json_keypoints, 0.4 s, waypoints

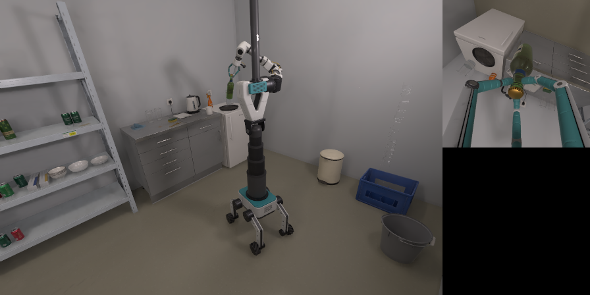R 619 -197 1338, 64 0 -77, 0 100 0, 22, tips 0 -14 199, 15 10 198, -17 11 200. Base. Camera -1138 854 1518, 82 -40 -41, -47 -88 -10
{"arm": {"points": [542.0, -197.5, 1430.0, 618.8, -218.1, 1337.6, 618.8, -176.3, 1337.8], "thumb": [0.0, -14.1, 199.1], "index": [15.0, 10.3, 198.0], "middle": [-16.5, 10.6, 199.7]}, "base": [0.0, 0.0, 0.000]}

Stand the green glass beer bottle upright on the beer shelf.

{"arm": {"points": [540.0, -198.4, 1431.5, 618.0, -217.0, 1340.3, 618.0, -179.1, 1340.5], "thumb": [0.0, 1.9, 193.7], "index": [-18.4, -0.7, 186.6], "middle": [23.6, -7.9, 176.7]}, "base": [-21.6, 47.6, 0.110]}
